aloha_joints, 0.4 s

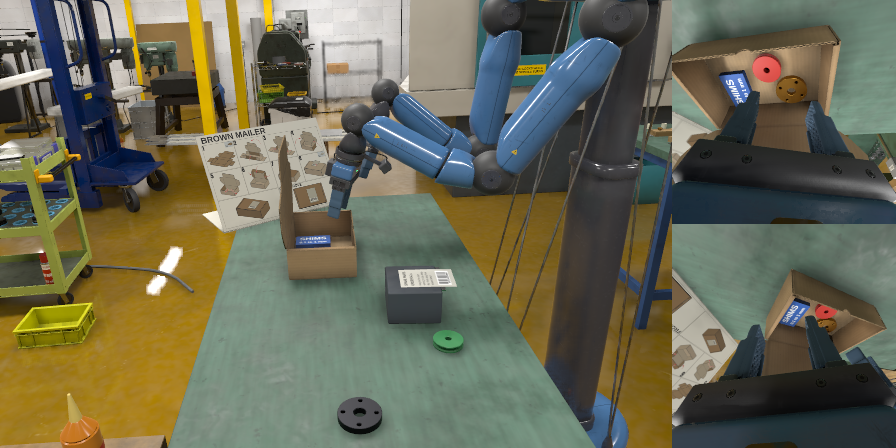R joints 8 0 130 9 -107 -29, 471 -233 186, 40 10 -91, -42 90 -8, 50. L joints -28 26 91 0 -102 1, 561 -37 156, 22 -12 -97, 45 89 0, 57. Torso joints 762. Base. Camera 761 1155 616, -15 -91 -38, -98 18 -4
[-0.484, 0.445, 1.584, 0.002, -1.782, 0.015, 0.61, 0.134, 0.008, 2.260, 0.164, -1.872, -0.504, 0.53, 0.762, 0.000, 0.000, 0.000]

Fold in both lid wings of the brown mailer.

[-0.240, 0.517, 1.630, 0.217, -1.872, -0.761, 0.49, 0.245, 0.382, 1.904, 0.357, -1.950, -1.140, 0.47, 0.762, 0.000, 0.000, 0.000]
